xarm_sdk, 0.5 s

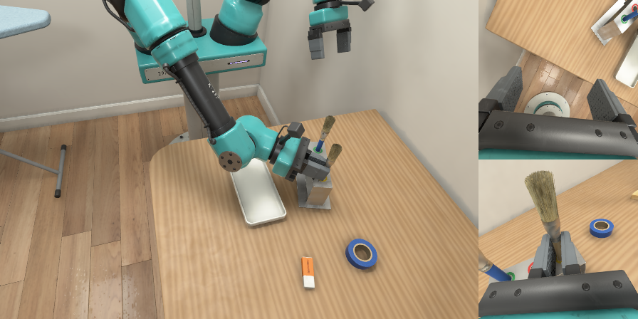R 763 119 892, 64 76 -13, 76 -64 0, 12. L 465 277 989, 54 7 -84, 26 -96 9, 94. Camera 1055 -198 1390, -58 23 -78, 31 95 5
right.set_servo_cartesian([762.9, 119.0, 892.3, 178.4, -82.8, 51.5])
right.set_gripper_position(106)
left.set_servo_cartesian([465.2, 276.8, 988.5, 173.7, -32.2, 18.8])
left.set_gripper_position(850)

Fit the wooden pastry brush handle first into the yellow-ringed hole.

right.set_servo_cartesian([763.1, 118.8, 891.1, 178.2, -82.8, 51.7])
right.set_gripper_position(251)
